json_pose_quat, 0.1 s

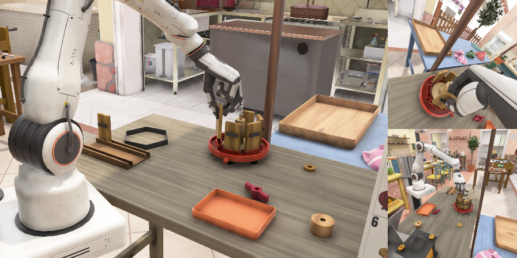R 658 141 168, -1 0 -100, 84 -54 -1, 7, tips 21 53 176, 34 81 178, 9 82 178, -14 61 79, -31 59 72. Base. Camera -152 -791 589, 56 74 -37, 80 -59 2
{"arm": {"position": [0.658, 0.141, 0.168], "rotation": [0.003, -0.878, -0.478, 0.002], "gripper": 0.007, "thumb": [0.021, 0.053, 0.176], "index": [0.034, 0.081, 0.178], "middle": [0.009, 0.082, 0.178], "ring": [-0.014, 0.061, 0.079], "little": [-0.031, 0.059, 0.072]}, "base": [0.000, 0.000, 0.000]}

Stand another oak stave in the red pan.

{"arm": {"position": [0.659, 0.141, 0.156], "rotation": [-0.002, -0.878, -0.478, -0.002], "gripper": 0.000, "thumb": [0.022, 0.068, 0.171], "index": [0.033, 0.073, 0.176], "middle": [0.008, 0.075, 0.175], "ring": [-0.015, 0.061, 0.079], "little": [-0.030, 0.059, 0.073]}}
